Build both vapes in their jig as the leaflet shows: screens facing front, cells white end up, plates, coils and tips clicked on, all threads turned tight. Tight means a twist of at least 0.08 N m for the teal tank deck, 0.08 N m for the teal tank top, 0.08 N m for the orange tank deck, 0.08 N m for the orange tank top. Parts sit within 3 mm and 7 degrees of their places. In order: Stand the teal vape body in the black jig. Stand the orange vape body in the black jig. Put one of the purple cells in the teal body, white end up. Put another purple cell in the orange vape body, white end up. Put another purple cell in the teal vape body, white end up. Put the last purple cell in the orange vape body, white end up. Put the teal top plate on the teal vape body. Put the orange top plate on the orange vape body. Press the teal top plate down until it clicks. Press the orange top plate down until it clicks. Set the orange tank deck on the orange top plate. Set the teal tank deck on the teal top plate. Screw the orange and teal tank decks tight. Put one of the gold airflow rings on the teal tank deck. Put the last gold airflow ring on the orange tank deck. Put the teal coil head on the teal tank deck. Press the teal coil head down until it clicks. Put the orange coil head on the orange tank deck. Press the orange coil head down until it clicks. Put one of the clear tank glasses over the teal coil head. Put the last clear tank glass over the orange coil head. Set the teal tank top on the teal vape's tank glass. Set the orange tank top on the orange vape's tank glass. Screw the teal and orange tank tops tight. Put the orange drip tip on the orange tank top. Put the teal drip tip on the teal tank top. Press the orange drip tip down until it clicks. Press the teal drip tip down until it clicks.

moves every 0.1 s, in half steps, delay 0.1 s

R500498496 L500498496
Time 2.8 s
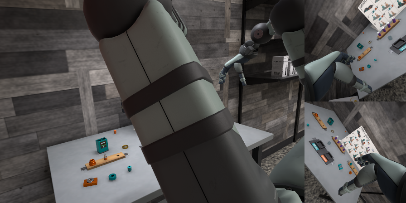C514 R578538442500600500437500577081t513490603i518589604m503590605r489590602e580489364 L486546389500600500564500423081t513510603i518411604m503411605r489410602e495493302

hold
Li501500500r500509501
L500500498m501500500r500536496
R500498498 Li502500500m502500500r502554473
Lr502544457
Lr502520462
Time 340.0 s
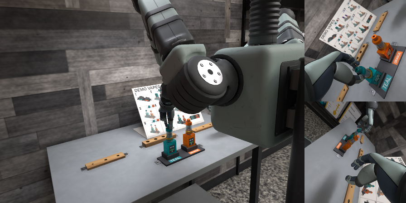C514 R574577484500600500405500470028t513519604i520560605m505560605r491534555e635479463 L512579441502600503519503402028t512481604i520440605m505441605r492466555e499467394

L500480496
L498472492500500502500
L495472484498500502500
L493482476496500502500
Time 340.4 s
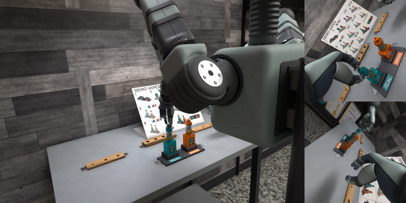C514 R574577484500600500405500470028t513519604i520560605m505560605r491534555e635479463 L512574440501600503519502402028t512481604i520440605m505441605r492466555e500463389

L492494472496500504500
L493502478496500504500
hold
hold
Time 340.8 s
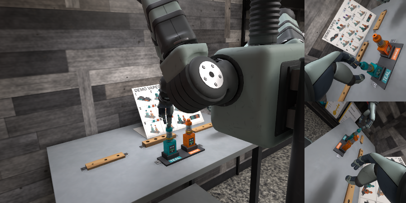C514 R573577484500600500405500470028t513519604i520560605m505560605r491534555e635479463 L510574436500600500519500402028t512481604i520440605m505441605r492466555e501462387

L500498498
hold
L500500496
L500506498
L500510498
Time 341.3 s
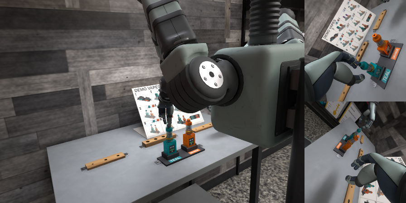C514 R574577484500600500405500470028t513519604i520560605m505560605r491534555e635479463 L511575436500600500519500402028t512481604i520440605m505441605r492466555e501462388

L498510498
hold
L498504496
hold
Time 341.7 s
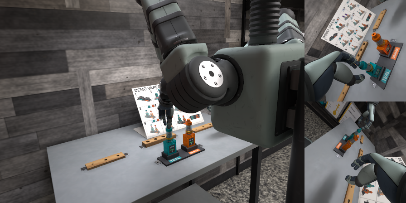C514 R574577484500600500405500470028t513519604i520560605m505560605r491534555e635479463 L511576437500600500519500402027t512481604i520442605m505441605r492466555e500463389

L498502496
Li500498500
hold
L498504496
L498506496i500498501
